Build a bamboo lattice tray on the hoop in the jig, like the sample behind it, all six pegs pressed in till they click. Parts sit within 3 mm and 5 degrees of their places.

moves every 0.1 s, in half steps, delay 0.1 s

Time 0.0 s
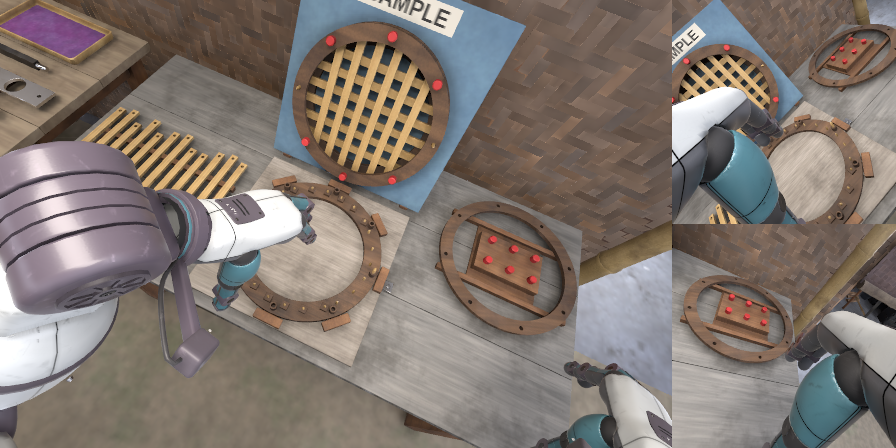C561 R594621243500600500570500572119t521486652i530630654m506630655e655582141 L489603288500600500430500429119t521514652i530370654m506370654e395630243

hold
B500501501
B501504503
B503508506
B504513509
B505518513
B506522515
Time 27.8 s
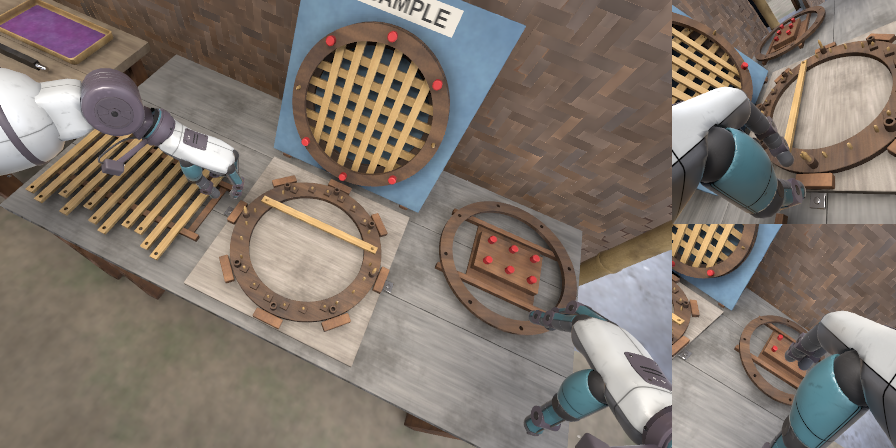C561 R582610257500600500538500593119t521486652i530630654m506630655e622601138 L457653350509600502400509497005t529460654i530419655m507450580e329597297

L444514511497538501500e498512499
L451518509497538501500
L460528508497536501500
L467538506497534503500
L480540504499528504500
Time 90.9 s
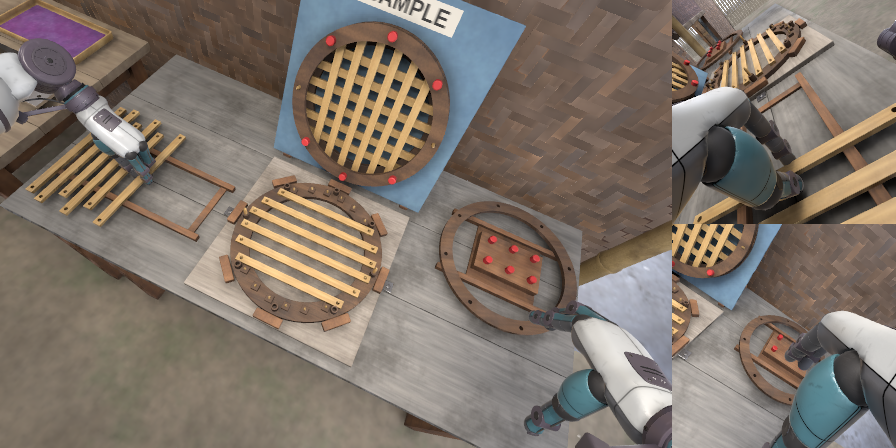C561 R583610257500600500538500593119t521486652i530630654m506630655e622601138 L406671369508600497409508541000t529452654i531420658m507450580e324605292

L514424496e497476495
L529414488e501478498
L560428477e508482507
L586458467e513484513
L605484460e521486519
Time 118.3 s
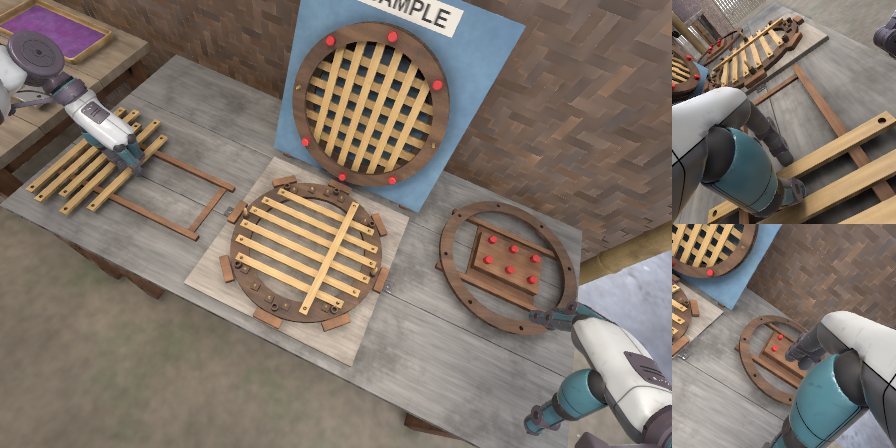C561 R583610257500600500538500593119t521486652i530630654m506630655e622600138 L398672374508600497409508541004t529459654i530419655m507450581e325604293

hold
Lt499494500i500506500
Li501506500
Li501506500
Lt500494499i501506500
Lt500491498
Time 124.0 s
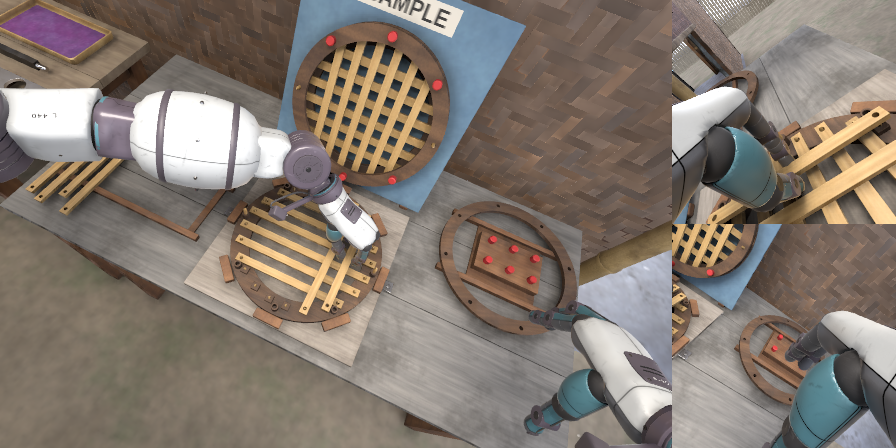C561 R583610257500600500538500593119t521486652i530630654m506630655e622600138 L528665320508600496411509545000t530454654i529421658m507450581e393591325

L500506500
hold
hold
Lt502506500i501494500
Lt504509499
Lt505508499
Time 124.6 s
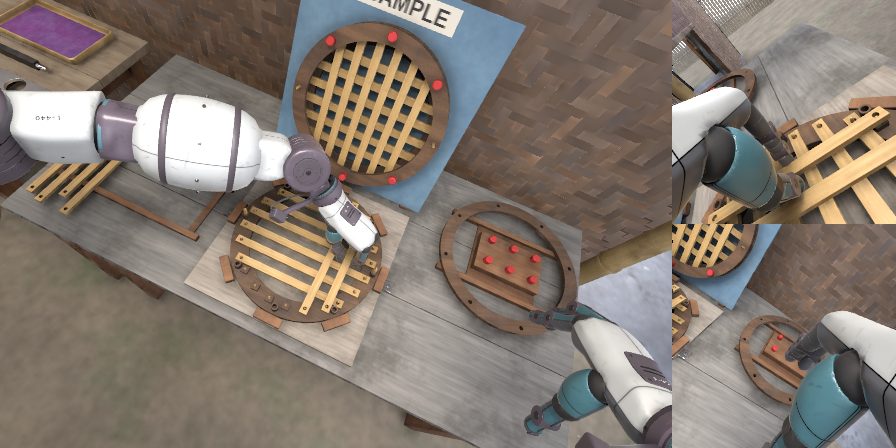C561 R583610257500600500538500593119t521486652i530630654m506630655e622600138 L528666320508600496411509545000t530455654i529420658m507450581e393591325

Lt505511500i501494500
Lt502511502i500497500
Lt500505502i500499499
Lt497498502i499502499
Lt495494502i500503499
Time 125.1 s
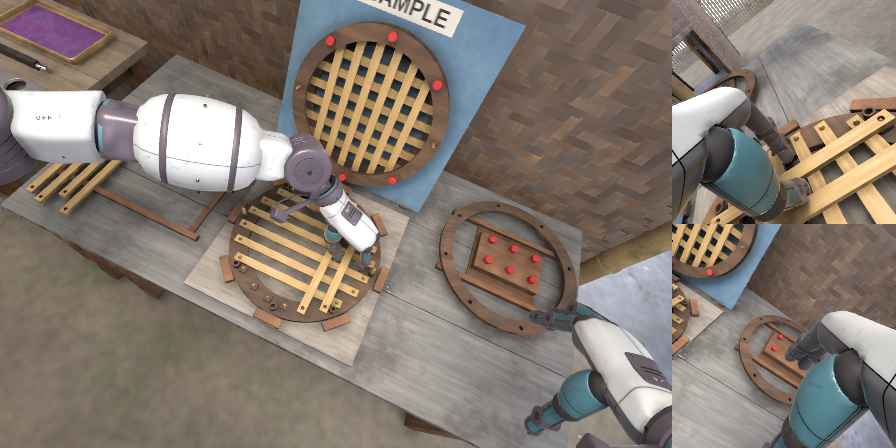C561 R583610257500600500538500593119t521486652i530630654m506630655e622600138 L528666320508600496411509545009t534461653i530413657m507450581e394591325

Lt492494501i500504498
Lt493495501
Lt496498500i500503499
Lt499502499
Lt504505499
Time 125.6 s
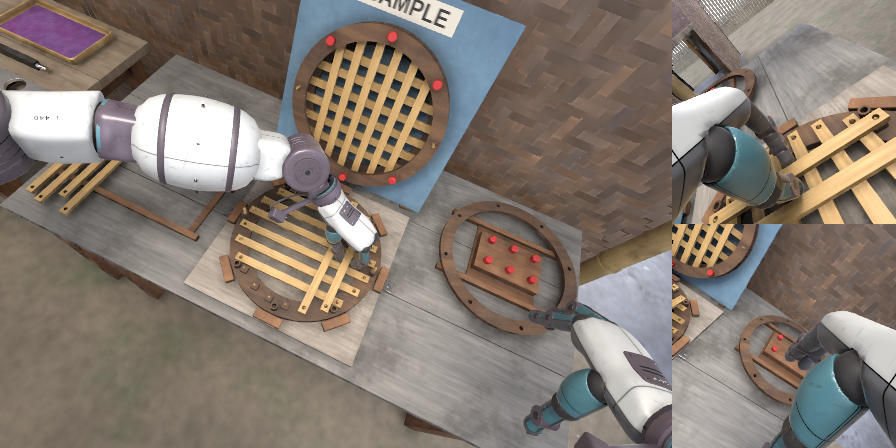C561 R582610257500600500538500593119t521486652i530630654m506630655e622600138 L527666320508600496411509545001t527455655i530418655m507450581e393591325

L502496501t507505499
L500474500t508505498
L493452502t508505498
L469436511t501502499e465470491
L442438523t495499501e442474485
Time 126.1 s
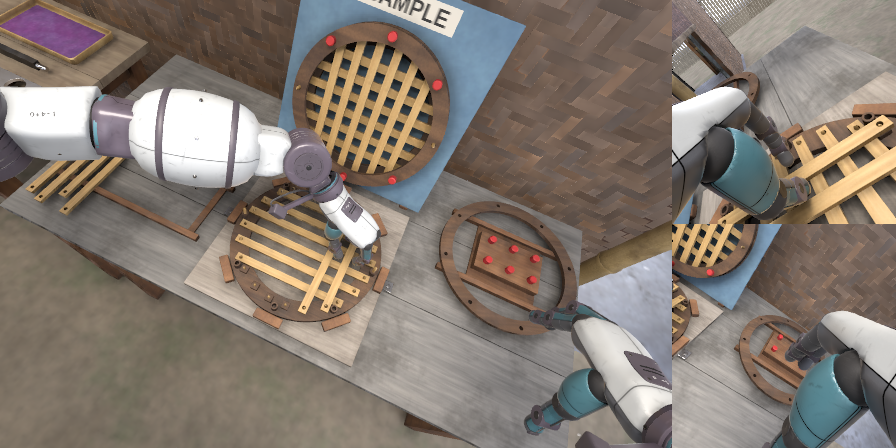C561 R583610257500600500538500593119t521486652i530630654m506630655e622600138 L528661321508600496411509545006t536461652i530419655m507450581e392590324

L416458534500498500500t493498502e424488482
L401486542t495498501e412508480
L394502544e411518478
L395500544t498499500e416518475
L395502544t499500500e420518474
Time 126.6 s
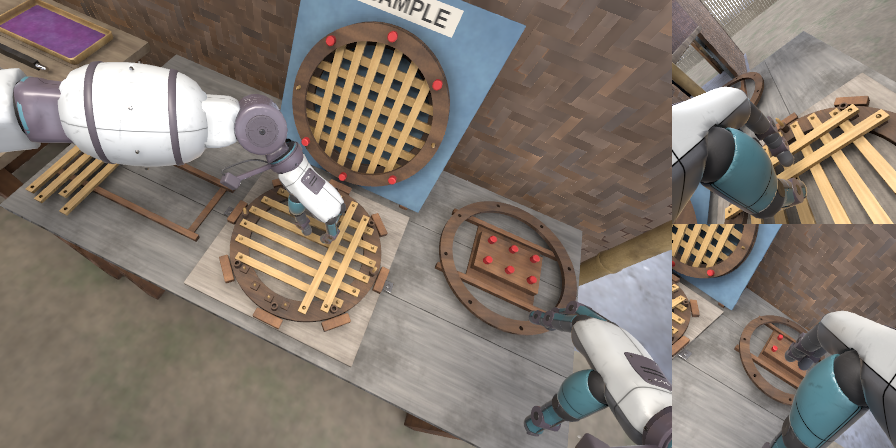C561 R582610257500600500538500593119t521486652i530630654m506630655e622600138 L506653329509600496411509544005t530460654i530419655m507450581e373588320

L394502544e423516471
L394502544499498502500e426514468
L394500544e431512467
L394502544e437512467
L394502544e441512467
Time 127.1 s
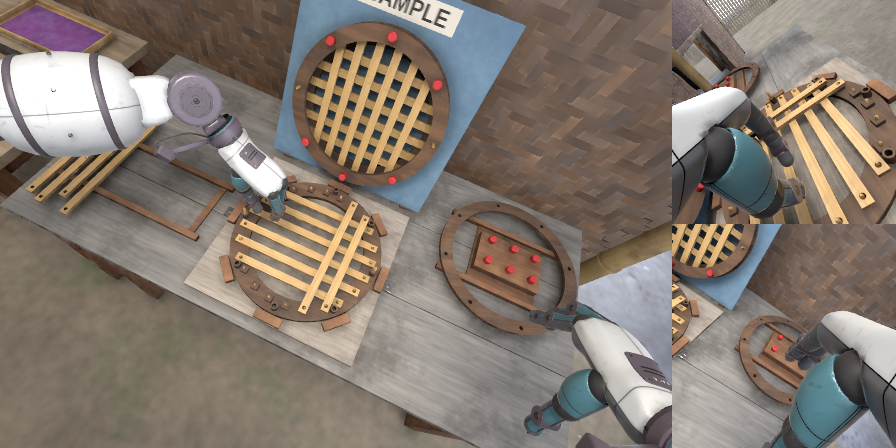C561 R583610257500600500538500593119t521486652i530630654m506630655e622600138 L479653340509600496410510543005t529460654i530419655m507450581e352592312

L394502544e447512468
L394502544e450512467
L394502544e453512468
L395502546499498502500e459510470
L395504546e461508471
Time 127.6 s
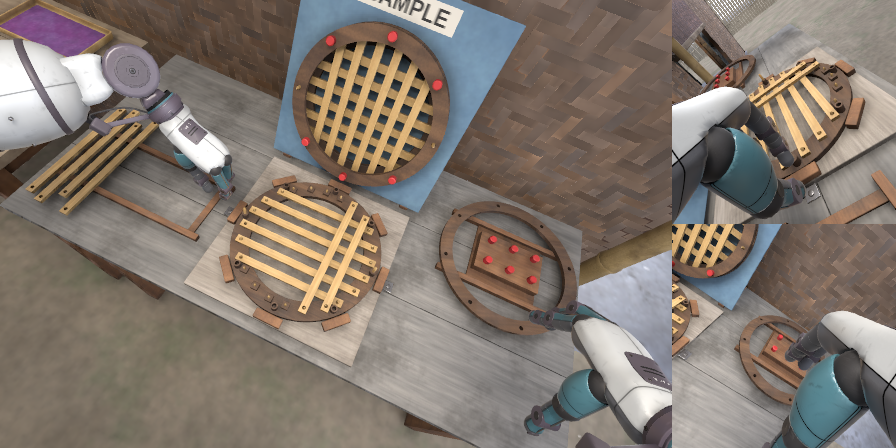C561 R583610257500600500538500593119t521486652i530630654m506630655e622600138 L452653352509600496410510543005t529460654i530419655m507450581e337596303

L395502544
L394502544
L394500544e475506479
L394502544e479500481
L396502544
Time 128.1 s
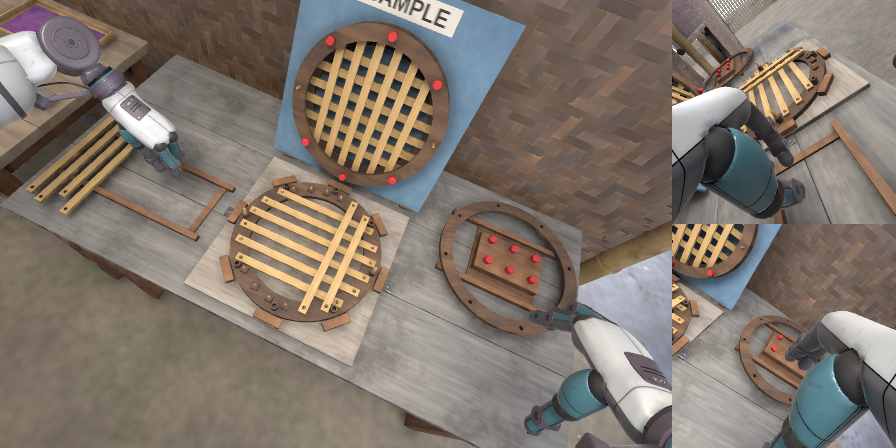C561 R583610257500600500538500593119t521486652i530630654m506630655e622601138 L425654363509600496410510542005t529460654i530419655m507450581e328599296

L395504544499498504500
L395506544
L401518542e497504497
L412532537501500503500e500502500
L441546525
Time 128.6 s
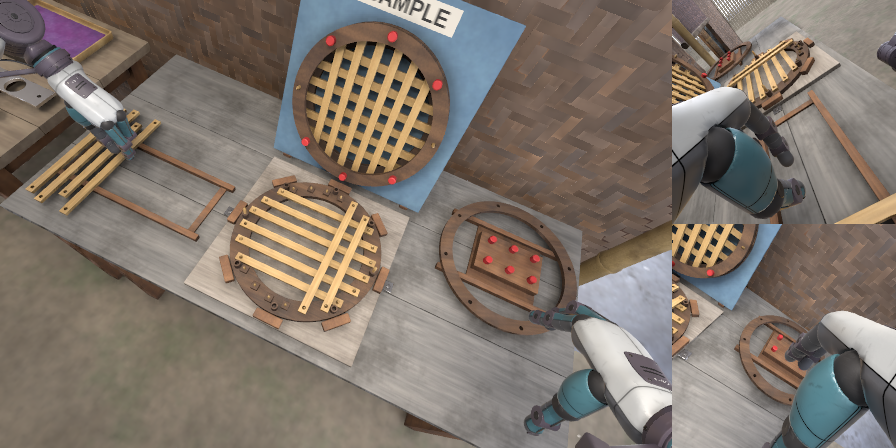C561 R583610257500600500538500593119t521486652i530630654m506630655e622600138 L398655374509600496409510541005t529460654i530419655m507450581e324600292

L470548514
L492532506
hold
hold
hold
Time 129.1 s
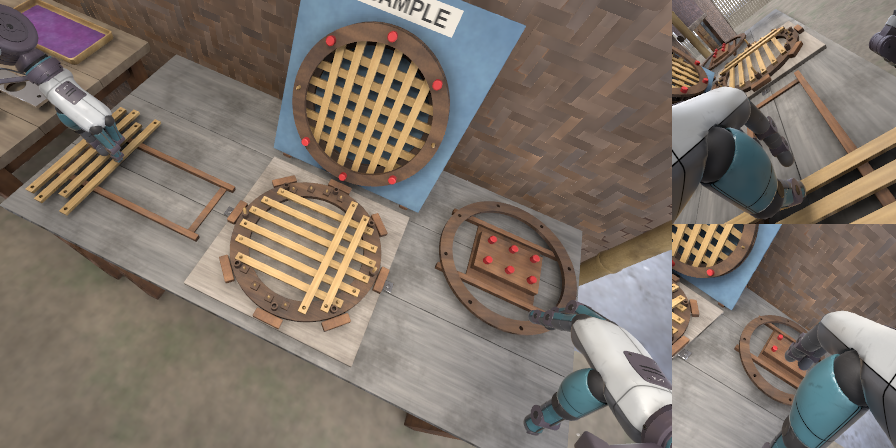C561 R583610257500600500538500593119t521486652i530630654m506630655e622600138 L390664378508600496409509541005t529460654i530419655m507450581e325602293

hold
hold
L499512502
L499522504
L499528502
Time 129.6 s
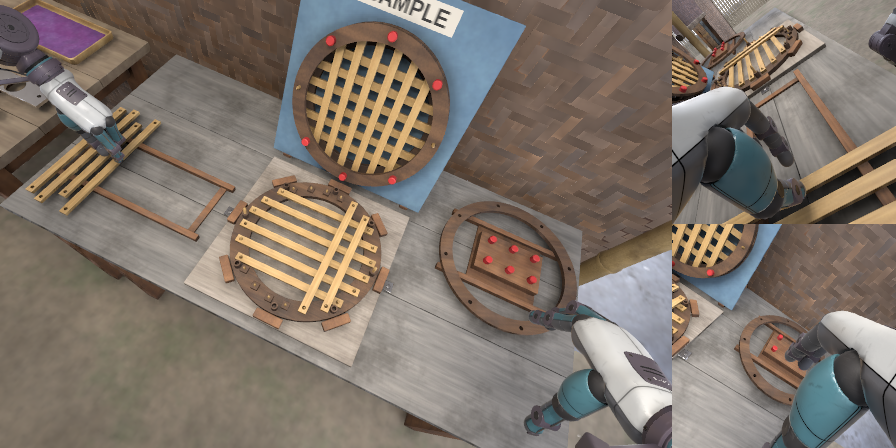C561 R583610257500600500538500593119t521486652i530630654m506630655e622600138 L390665378508600496409508541005t529460654i530419655m507450581e325603293

L500526500
L508516496
L514506494
L510504495
L501508498
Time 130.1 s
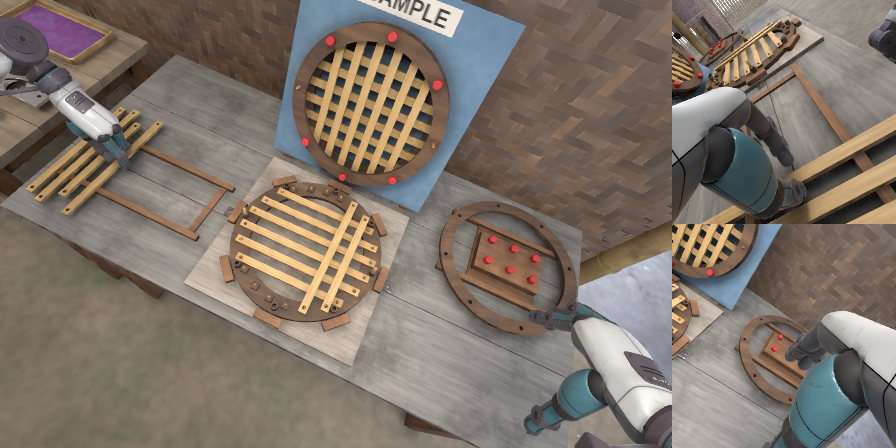C561 R583610257500600500538500593119t521486652i530630654m506630655e622600138 L391669377508600496409508541005t529460654i530419655m507450581e325604293

L496512501
L497514503
hold
hold
hold
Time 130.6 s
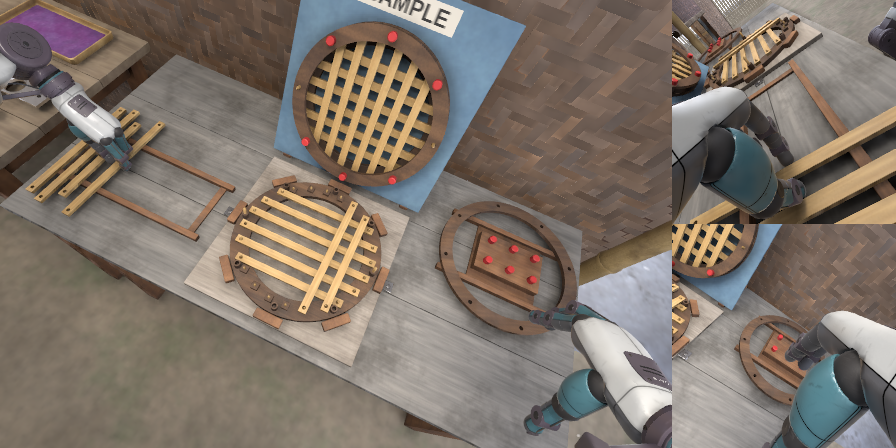C561 R583610257500600500538500593119t521486652i530630654m506630655e622600138 L391672378508600496409509541005t529460654i530419655m507450581e325605294

hold
Lt500494500i500506500
hold
Li500506500
Lt499493500i500506500
Lt499489498
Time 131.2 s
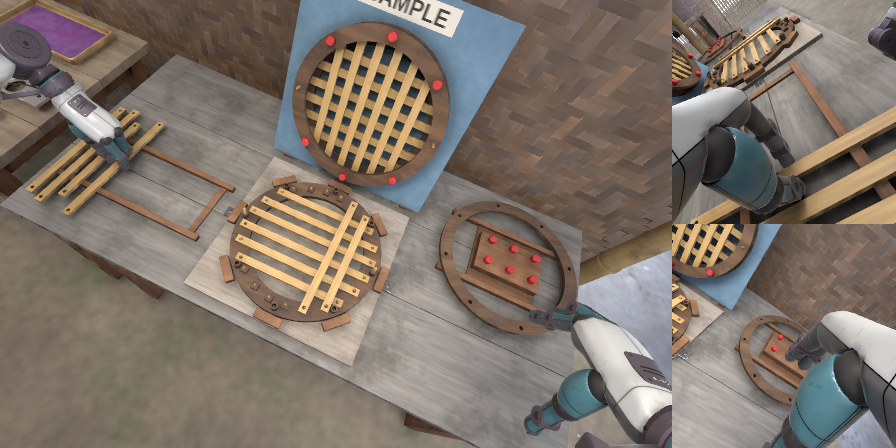C561 R583610257500600500538500593119t521486652i530630654m506630655e622600138 L391671378508600496409508541000t529457654i530423656m507450581e325605294

L500502500t499486496
Lt501489497
Lt502492497i500507499
Lt502494498
hold
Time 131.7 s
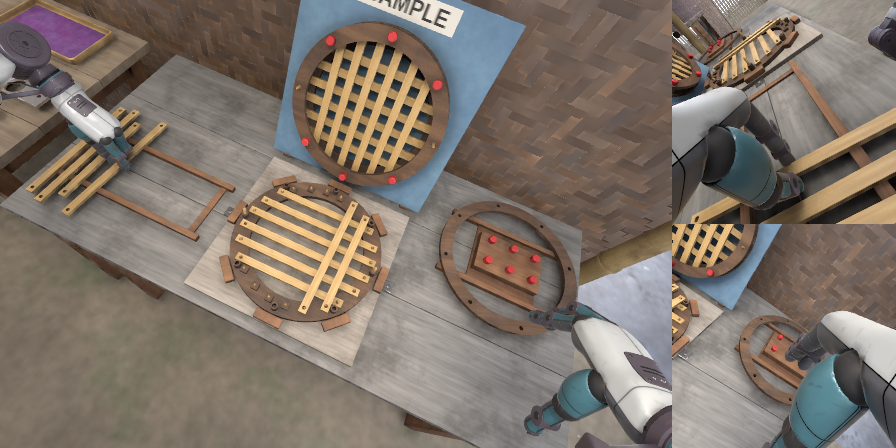C561 R583610257500600500538500593119t521486652i530630654m506630655e622600138 L391671378508600496409509541000t528454654i531421657m507450581e325605294

hold
L500480500
L503456499e497484497
L512428495500498500500e496472494
L525416489
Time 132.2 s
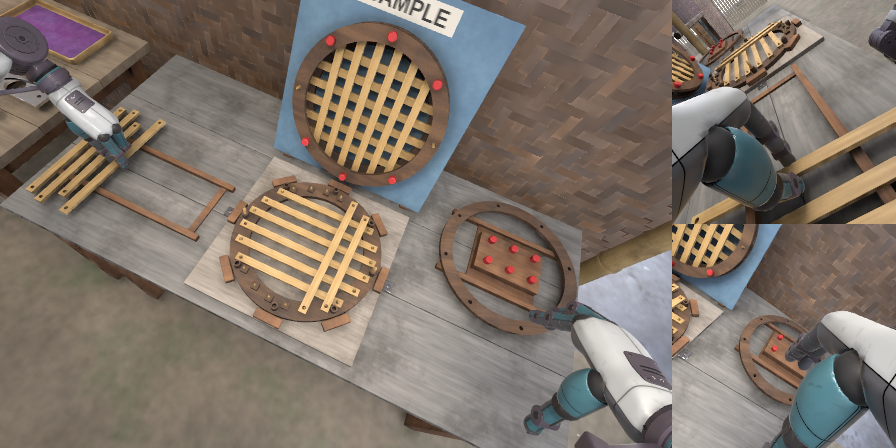C561 R582610257500600500538500593119t521486652i530630654m506630655e622600138 L391667378508600496409509541000t529454654i531421658m507450581e325604293

L554426477
L580456467
L598480462e506490506
L603494460e508490507
L606498458e515490513
